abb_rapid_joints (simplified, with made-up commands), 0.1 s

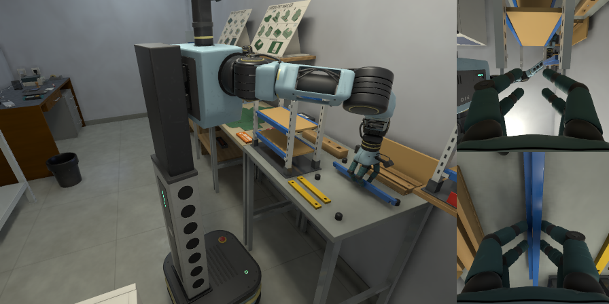R joints 89 57 -123 83 -86 57 35, 488 -371 817, 0 0 -100, -98 18 0, 13, tips 19 -13 129, 19 15 131, -19 15 131, -19 -14 130. L joints 54 64 -46 94 -37 82 15, 447 178 1127, -17 -92 -35, 98 -18 -1, 30, tips 18 23 131, 19 -24 131, -19 -23 131, -19 23 131. Torso joints 731. Base. Camera -310 -765 1350, 44 77 -47, 86 -51 -3
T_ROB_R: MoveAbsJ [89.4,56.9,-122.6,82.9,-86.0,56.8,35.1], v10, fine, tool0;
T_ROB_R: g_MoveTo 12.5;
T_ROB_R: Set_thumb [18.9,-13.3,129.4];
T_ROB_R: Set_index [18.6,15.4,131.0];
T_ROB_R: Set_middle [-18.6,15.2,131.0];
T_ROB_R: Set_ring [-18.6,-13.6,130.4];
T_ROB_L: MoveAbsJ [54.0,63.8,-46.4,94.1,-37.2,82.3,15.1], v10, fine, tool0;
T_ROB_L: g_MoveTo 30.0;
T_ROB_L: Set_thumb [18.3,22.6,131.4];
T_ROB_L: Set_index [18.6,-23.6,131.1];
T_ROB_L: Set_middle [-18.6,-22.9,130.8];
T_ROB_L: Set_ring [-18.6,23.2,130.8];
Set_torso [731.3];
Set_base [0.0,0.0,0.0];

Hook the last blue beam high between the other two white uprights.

T_ROB_R: MoveAbsJ [97.8,63.8,-123.0,94.0,-88.3,63.7,39.0], v500, fine, tool0;
T_ROB_R: g_MoveTo 0.4;
T_ROB_R: Set_thumb [18.8,18.3,108.6];
T_ROB_R: Set_index [18.6,-31.6,90.0];
T_ROB_R: Set_middle [-18.6,-31.5,91.6];
T_ROB_R: Set_ring [-18.6,33.1,89.9];
T_ROB_L: MoveAbsJ [53.8,63.9,-46.4,94.2,-37.3,82.1,14.9], v10, fine, tool0;
T_ROB_L: g_MoveTo 30.2;
T_ROB_L: Set_index [18.6,-23.5,131.0];
T_ROB_L: Set_middle [-18.6,-22.8,130.9];
T_ROB_L: Set_ring [-18.6,23.7,130.8];
Set_torso [732.7];
